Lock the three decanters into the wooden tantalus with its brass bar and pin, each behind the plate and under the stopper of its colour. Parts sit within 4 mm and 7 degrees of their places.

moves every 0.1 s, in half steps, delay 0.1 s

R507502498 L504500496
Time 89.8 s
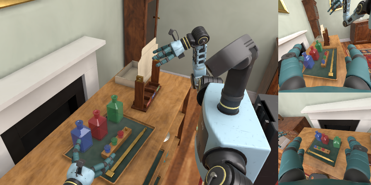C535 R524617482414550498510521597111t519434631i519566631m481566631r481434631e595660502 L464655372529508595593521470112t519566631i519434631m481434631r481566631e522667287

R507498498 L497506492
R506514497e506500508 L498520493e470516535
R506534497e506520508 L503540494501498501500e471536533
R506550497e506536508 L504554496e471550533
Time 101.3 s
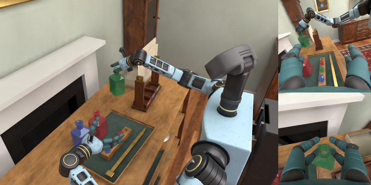C535 R469658539437557553565500576022t519481631i519519631m481520631r481479632e579659505 L470667411552508585583521448112t519566631i519434631m481434631r481566631e505678314

R578450549500546503500r500518493e482438502
R589458540501546501500m500484495e487448502
R600466534500546500500
R608474528500546500500m500484494r500518493e494476500
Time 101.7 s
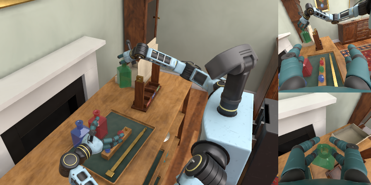C535 R481651550455557569584500555022t519481631i519519631m481520631r481480631e583649509 L470667411552508585583521448112t519566631i519434631m481434631r481566631e505678314

R614480522500546500500e503474503
R617488519500546500500m500484494r500519492e510476504
R620496522500546500500e510478504
R618504529500546500500e510480504
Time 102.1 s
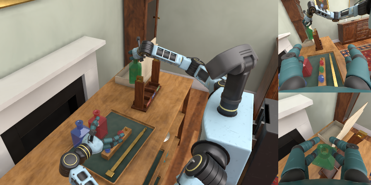C535 R500649557475557578595500530022t519481631i519519631m481520631r481480631e591645512 L470667411552508585583521448112t519566631i519434631m481434631r481566631e505678314

R612512539501544501500m500484494e501486501
R601526553500542500500e493496499
R588538567501538499500m500483494
R573552577501536499500
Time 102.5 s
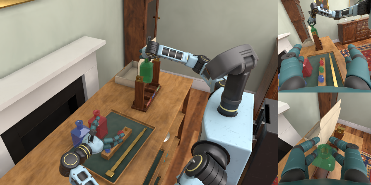C535 R518651564495556583600501506022t519481631i519519631m481520631r481480631e600642513 L471667411552508585582521448112t519566631i519434631m481434631r481566631e505678314

R558564582503530500500r500519492
R541572577503524500500
R526574566503516500500
R514572552503510500500
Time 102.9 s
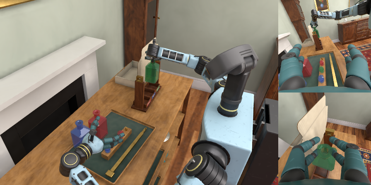C535 R528660578510555583599500488022t519481631i519519631m481520631r481481631e603644514 L471667412552508585582521448112t519566631i519434631m481434631r481566631e505678314

R507564537
R504552523501502501500m500482494
R500538508
R500522497
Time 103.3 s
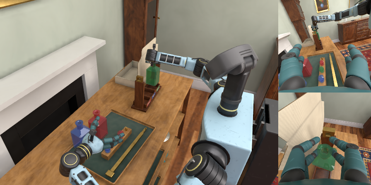C535 R530672586515554583598500482022t519481631i519519631m481520631r481481631e601647513 L470667412552508585583521448112t519566631i519434631m481434631r481566631e505678314

R497510489
Rr500519493
hold
Rm500481493
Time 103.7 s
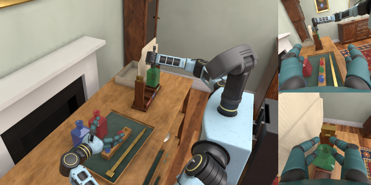C535 R531675588516554582598500481022t519481631i519519631m481520631r481481631e600648513 L471667412552508585583521448112t519566631i519434631m481434631r481566631e505678314

hold
hold
R494496486501494501500r500520493
R495500487501488501500
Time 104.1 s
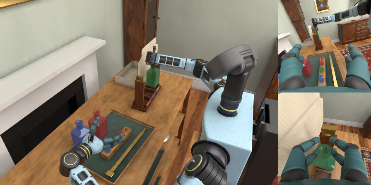C535 R531675588516554582598500481022t519481631i519519631m481520631r481481631e600648513 L471667412552508585582521448112t519566631i519434631m481434631r481566631e505678314

R494504489500482500500
R497506489499480501500r500520492
R497508489
R500510489m500480493
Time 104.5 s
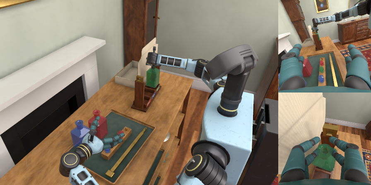C535 R530676589511554583599500487022t519481631i519519631m481520631r481481631e603648513 L471667412552508585582521448112t519566631i519434631m481434631r481566631e505678314

R500510489
R500512489m500480492 L504500493
R498508487
R498504487500496500500
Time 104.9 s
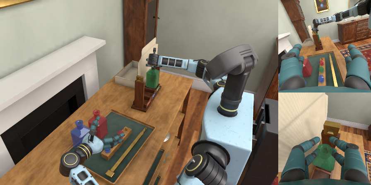C535 R530679589509554584599500490022t519481631i519519631m481520631r481481631e604649513 L471667412552508585582521448112t519566631i519434631m481434631r481566631e505678314

hold
hold
Rr500520491
Rm500480492
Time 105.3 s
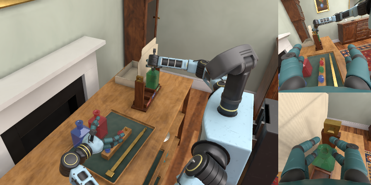C535 R530680589508554584600500490022t519481631i519519631m481520631r481481631e604649513 L471667412552508585582521448112t519566631i519434631m481434631r481566631e505678314

hold
R498502487
R500510486
R501518484m500479491
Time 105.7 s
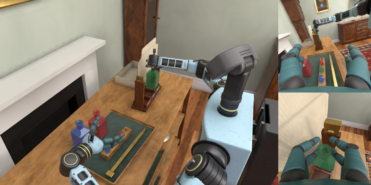C535 R530680589508554584600500490022t519481631i519519631m481520631r481481631e604649513 L471667412552508585582521448112t519566631i519434631m481434631r481566631e505678314

R501522484
R501522484
R501520484t500496500i500503500m500483492r500517492
R500514486t500487500i500513500m500493495r500506495
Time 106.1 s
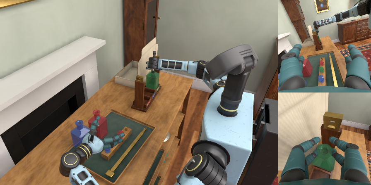C535 R530685588508554584600500490022t519481631i519519631m481519631r481481631e604650513 L471667412552508585582521448112t519566631i519434631m481434631r481566631e505678314

Rm500496495r500504495
R500502489m500498496r500502496
Rm500500498r500501498
Rm500502499r500499499
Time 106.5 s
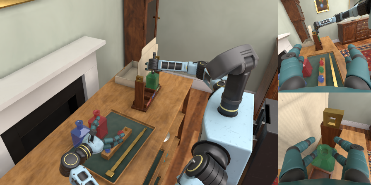C535 R530686588508554584600500491046t519469631i519531631m481520628r481479628e604651513 L471667411552508585582522448112t519566631i519434631m481434631r481566631e505678314

Rm500504501r500497501
Rm500505501r500495501
Rm500506502r500492503
Rm500507502r500492502
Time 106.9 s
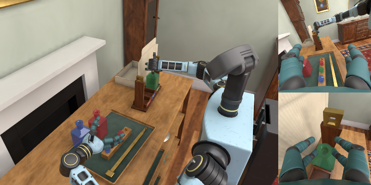C535 R530686587508554584600500491048t519468631i519532631m481525629r481476629e604651513 L471667411552508585582522448112t519566631i519434631m481434631r481566631e505678314

Rm500506502r500493502
Rr500496501
hold
hold
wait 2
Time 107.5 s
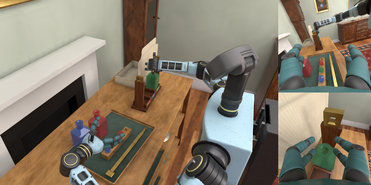C535 R530686587508554584600500491048t519468631i519532631m481531631r481468631e604651513 L471667411552508585582522448112t519566631i519434631m481434631r481566631e505678314

R504500493
hold
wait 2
R501492493
R501482490
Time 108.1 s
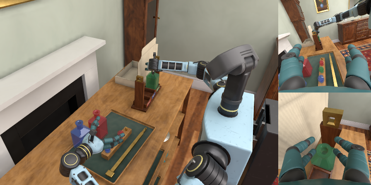C535 R531686587508554584600500491048t519468631i519532631m481531631r481468631e605650513 L471667411552508585582522448112t519566631i519434631m481434631r481566631e505678314

R501460484501496501500
R499442475501492501500
R491430448500480500500
R479426420499470501500t500499500i500501500m500502500r500499500
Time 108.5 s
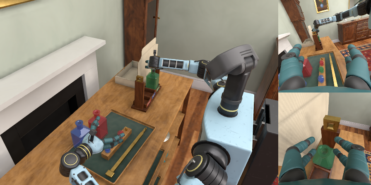C535 R530680585506554584600500493048t519468631i519532631m481531631r481468631e606649513 L471667411552508585582522448112t519566631i519434631m481434631r481566631e505678314

R468428396499460501500
R460434385499454501500
R448444383500452500500r500499500
R436452385500452500500
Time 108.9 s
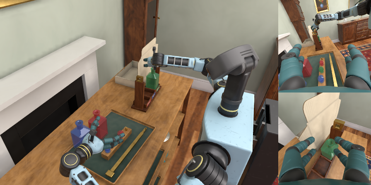C535 R524668570487554583599500515049t519467631i519533631m481533631r481468631e612646514 L471667411552508585582522448112t519566631i519434631m481434631r481566631e505678314

R422460388499452499500
R412466392499452499500
R403474395499452501500
R399480400499454501500e402502493
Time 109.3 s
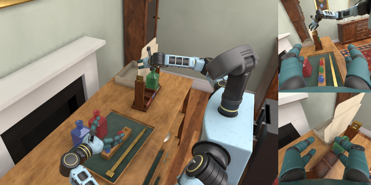C535 R510662552467554577592500540049t519467631i519533631m481533631r481467631e611645514 L471667411552508585582522448112t519566631i519434631m481434631r481566631e505678314

R395484404499456501500e398504489
R394486406499456501500
R392492404499456501500
R394498403499456501500
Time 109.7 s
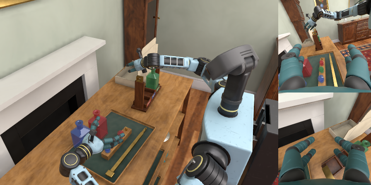C535 R492659537449555566579500561049t519467631i519533631m481533631r481467631e601645513 L471667411552508585582522448112t519566631i519434631m481434631r481566631e505678314

R398502398500456500500
R402506394500456500500
R407512388500456500500
R414518384499456501500
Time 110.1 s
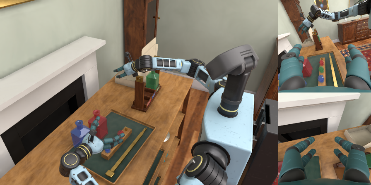C535 R474659521435555552563499578049t519467631i519533631m481533631r481467631e589646511 L471667411552508585582522448112t519566631i519434631m481434631r481566631e505678314

R423526381499456501500
R430532379499456501500
R437538375499456501500
R444544373499458501500
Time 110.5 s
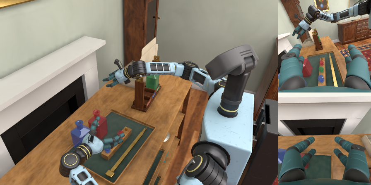C535 R461663503425555536542500591049t519467631i519533631m481533631r481467631e579647507 L471667411552508585582522448112t519566631i519434631m481434631r481566631e505678314

R451550371499458501500
R454554371500460500500
R459562377500462500500
R464566387500464500500
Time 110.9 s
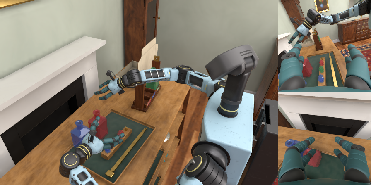C535 R451671482419555518521500598049t519467631i519533631m481533631r481467631e571651502 L471667411552508585582522448112t519566631i519434631m481434631r481566631e505678314

R473560412499472501500
R484548438500480500500
R495532465500488500500
hold
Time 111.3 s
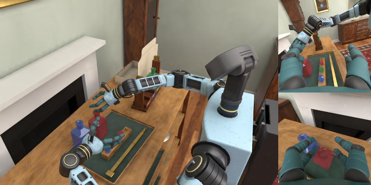C535 R446679469417555506507500600049t519467631i519533631m481533631r481467631e566655498 L470667411552508585582521448112t519566631i519434631m481434631r481566631e505678314

hold
hold
hold
hold
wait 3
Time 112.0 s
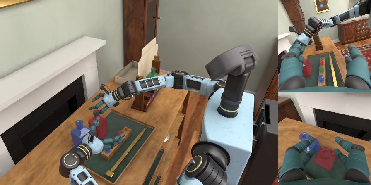C535 R445681467417555504505500600049t519467631i519533631m481533631r481467631e565656497 L471667411552508585582522448112t519566631i519434631m481434631r481566631e505678314

hold
R506520503t500503500i500496500m500496500r500504500
R504538504499500499500t500506499i500491499m500491499r500509499
R504552504t500502500i500497500m500497500r500503500
R504552501t500499500i500502500m500501500r500498500
R507538498
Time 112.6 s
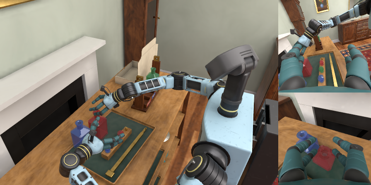C535 R445685468417555504505500600040t519471631i519527631m481528631r481473631e566658497 L471667411552508585582522448112t519566631i519434631m481434631r481566631e505678314

R507522498t500498500i500503500
hold
Rt500506500i500494500m500494500r500506500
Rt500512500i500488500m500488500r500512500
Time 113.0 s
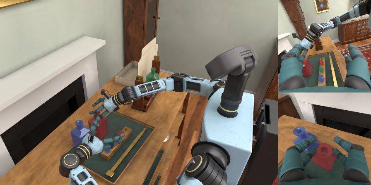C535 R445689468417555504505500600046t519469631i519531631m481531631r481469631e566660496 L471667411552508585582522448112t519566631i519434631m481434631r481566631e505678314

Rt500509500i500491500m500492500r500509500
Rt500503499i500494499m500494499r500506499
Rt500503500i500496500m500497500r500504500
Rt500503499i500496499m500496499r500504499
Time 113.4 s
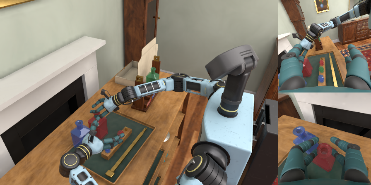C535 R445689468417555504505500600027t519478631i519522631m481522631r481478631e566660496 L471667411552508585582522448112t519566631i519434631m481434631r481566631e505678314

Rt500507499i500491498m500491498r500509498
Rt500508498i500488496m500487496r500514496
Rt500506498
Rt500496502i500505502m500500501r500502501
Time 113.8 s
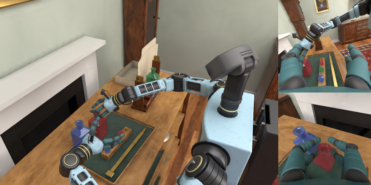C535 R445689468417555504505500600013t519484630i519514629m481519630r481479631e566660496 L471667411552508585582522448112t519566631i519434631m481434631r481566631e505678314

Rt500494502r500502500
Rm500499501
R507500498m500498500
R506484497r500504499
